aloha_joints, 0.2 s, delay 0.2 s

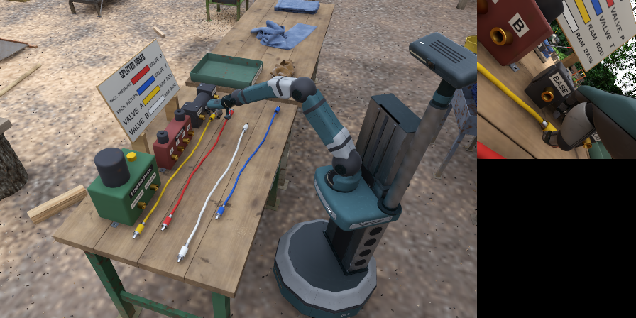R joints 52 38 85 4 -18, 504 -569 870, 3 -34 -94, 77 -59 24, 17, tips 15 24 124, 15 69 125, 6 44 74. Torso joints 476. Base. Camera 715 839 1872, -18 -71 -68, -97 24 0
[0.914, 0.668, 1.478, 0.072, -0.312, 0.18, 0.015, 0.024, 0.124, 0.015, 0.069, 0.125, 0.006, 0.044, 0.074, 0.476, 0.000, 0.000, 0.000]

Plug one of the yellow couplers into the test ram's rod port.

[0.913, 0.727, 1.447, 0.047, -0.313, 0.18, 0.015, 0.024, 0.124, 0.015, 0.069, 0.125, 0.006, 0.044, 0.075, 0.476, 0.000, 0.000, 0.000]
